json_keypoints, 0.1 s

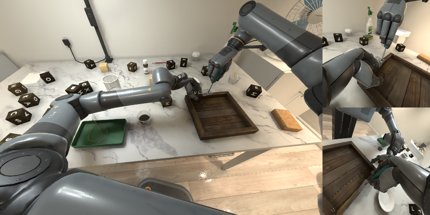R 619 -140 134, 0 -2 -100, -58 81 -2, 1, tips 25 36 122, 25 62 126, 6 45 119, -14 43 56. L 561 -73 66, -14 -71 -69, -98 22 -3, 34, tips 17 -22 124, 26 -72 125, 6 -72 124, -15 -72 121. Base. Head 13 50. Camera 123 17 442, 63 14 -76, 22 -98 0
{"right": {"points": [618.1, -138.5, 254.0, 624.6, -148.8, 134.2, 612.6, -132.0, 133.8], "thumb": [24.9, 36.0, 121.7], "index": [24.8, 61.6, 125.6], "middle": [5.6, 44.7, 118.6], "ring": [-13.6, 43.2, 56.2]}, "left": {"points": [577.9, 12.2, 148.2, 534.9, -67.3, 64.8, 587.6, -79.1, 66.3], "thumb": [16.7, -21.6, 123.5], "index": [25.8, -72.2, 124.5], "middle": [5.6, -72.1, 124.5], "ring": [-14.8, -72.1, 121.2]}, "base": [0.0, 0.0, 0.000], "head": [0.219, 0.866]}

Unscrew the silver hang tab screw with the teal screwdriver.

{"right": {"points": [620.8, -138.0, 249.8, 626.2, -147.8, 129.9, 614.4, -130.9, 129.7], "thumb": [22.3, 50.5, 116.6], "index": [22.8, 45.3, 119.5], "middle": [5.6, 45.7, 119.4], "ring": [-13.5, 43.2, 56.2]}, "left": {"points": [580.2, 11.9, 136.7, 534.8, -67.5, 54.4, 588.0, -79.2, 54.4], "thumb": [17.0, -20.9, 123.7], "index": [26.0, -72.1, 124.5], "ring": [-14.8, -76.2, 122.0]}, "base": [0.0, 0.1, 0.000]}
